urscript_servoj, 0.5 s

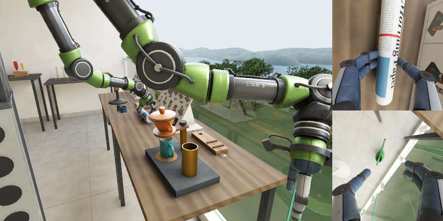R joints 44 30 56 -36 -102 -67, 422 -633 144, 0 0 -100, 93 37 0, 75, tips 0 -47 145, 12 45 147, -12 45 147. L joints 9 12 63 6 -32 147, 597 332 38, 7 27 -96, 97 -24 0, 36, tips 0 26 144, 12 -27 146, -12 -26 146. Torso joints 817. Base. Camera -18 -744 471, 56 77 -31, 80 -59 -1
servoj([0.7602, 0.5227, 0.9714, -0.6363, -1.7803, -1.1772]) # right
rq_move(104) # right
set_thumb([0.000, -0.047, 0.145]) # right
set_index([0.012, 0.045, 0.147]) # right
set_middle([-0.012, 0.045, 0.147]) # right
servoj([0.1587, 0.2104, 1.0929, 0.1090, -0.5595, 2.5650]) # left
rq_move(182) # left
set_thumb([0.000, 0.026, 0.144]) # left
set_index([0.012, -0.027, 0.146]) # left
set_middle([-0.012, -0.026, 0.146]) # left
set_torso([0.817])
set_base([0.000, 0.000, 0.0000])

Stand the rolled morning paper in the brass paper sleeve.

servoj([0.7606, 0.5216, 0.9735, -0.6363, -1.7807, -1.1780]) # right
rq_move(102) # right
set_index([0.012, 0.046, 0.147]) # right
set_middle([-0.012, 0.045, 0.146]) # right
servoj([0.2412, 0.1276, 1.3331, 0.4168, -0.7379, 2.2150]) # left
rq_move(212) # left
set_thumb([0.000, 0.005, 0.136]) # left
set_index([0.012, -0.008, 0.141]) # left
set_middle([-0.012, -0.007, 0.140]) # left
set_base([0.000, 0.000, -0.0002])
